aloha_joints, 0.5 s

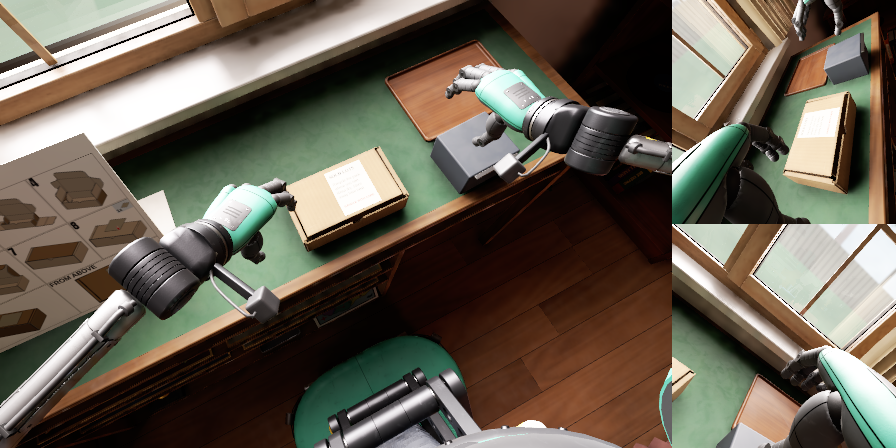R joints -30 75 10 125 13 -33 63, 467 -334 959, 40 1 -92, 92 4 40, 76, tips 15 2 124, 21 92 125, 4 92 125, -13 93 122, -28 94 108. L joints 63 53 -78 120 54 -45 20, 431 35 962, 10 -11 -99, -60 78 -15, 73, tips 15 -3 124, 24 -90 126, 6 -91 125, -10 -40 66, -21 -39 60. Torso joints 327. Base. Camera 205 15 1476, 34 -12 -93, -45 -89 -5
[1.103, 0.918, -1.353, 2.100, 0.950, -0.790, 0.342, 0.76, 0.015, -0.003, 0.124, 0.024, -0.090, 0.126, 0.006, -0.091, 0.125, -0.010, -0.040, 0.066, -0.021, -0.039, 0.060, -0.524, 1.314, 0.166, 2.188, 0.220, -0.580, 1.108, 0.79, 0.015, 0.002, 0.124, 0.021, 0.092, 0.125, 0.004, 0.092, 0.125, -0.013, 0.093, 0.122, -0.028, 0.094, 0.108, 0.327, 0.000, 0.000, 0.000]

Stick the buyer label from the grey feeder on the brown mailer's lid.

[1.098, 0.936, -1.347, 2.118, 0.936, -0.793, 0.366, 0.76, 0.015, -0.003, 0.124, 0.024, -0.090, 0.125, 0.006, -0.091, 0.125, -0.010, -0.041, 0.066, -0.021, -0.039, 0.060, -0.527, 1.314, 0.171, 2.191, 0.221, -0.583, 1.107, 0.79, 0.015, 0.002, 0.124, 0.021, 0.092, 0.125, 0.004, 0.091, 0.125, -0.013, 0.093, 0.122, -0.027, 0.094, 0.107, 0.326, 0.000, 0.000, 0.000]
